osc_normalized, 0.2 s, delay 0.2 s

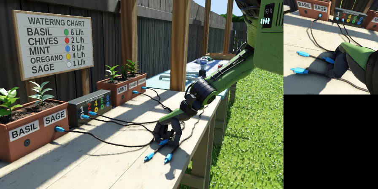R 271 -300 -3, 14 36 -92, 81 -58 -11, 8, tips 18 30 106, 18 64 107, 6 44 73, -10 40 65. Base. Camera 343 396 370, 1 -96 -26, -100 -2 0

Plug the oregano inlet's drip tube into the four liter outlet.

[0.000, 0.000, 0.000, 0.000, 0.000, 0.000, 0.91, -0.006, -0.055, 0.029, -0.008, 0.041, 0.028, 0.000, 0.000, 0.019, 0.000, 0.000, 0.009, 0.000, 0.000, 0.000]
